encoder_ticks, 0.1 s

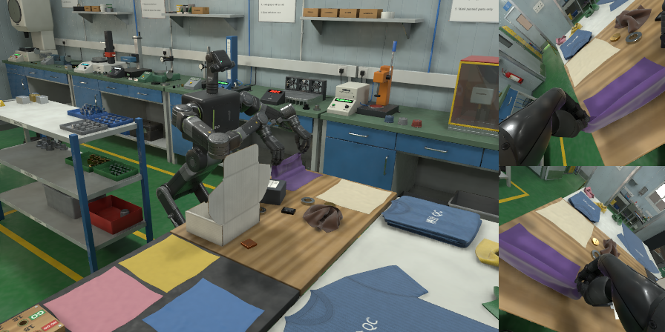R joints 81 15 -81 114 44 -102 89, 426 30 934, 0 0 -100, 100 2 0, 0, tips 16 49 120, 23 56 126, 3 55 125, -13 50 122, -28 51 109. L joints 39 54 -29 133 44 -96 50, 421 250 934, 0 0 -100, -100 -2 0, 0, tips 12 -43 124, 21 -48 125, 1 -51 125, -13 -47 122, -28 -49 109. Torso joints 268. Base. Camera 1576 -1503 1659, -61 70 -36, 75 66 1
2969,2215,1128,3349,2544,886,3061,0,16,49,120,23,56,126,3,55,125,-13,50,122,-28,51,109,2497,2665,1716,3557,2551,960,2621,0,12,-43,124,21,-48,125,1,-51,125,-13,-47,122,-28,-49,109,268,0,0,2048

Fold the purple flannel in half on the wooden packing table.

2955,2222,1118,3344,2526,907,3057,0,20,76,103,19,33,114,5,44,119,-13,50,122,-28,52,109,2482,2662,1707,3548,2529,976,2624,0,21,-83,99,17,-24,111,5,-39,119,-13,-46,122,-28,-50,109,268,0,0,2048
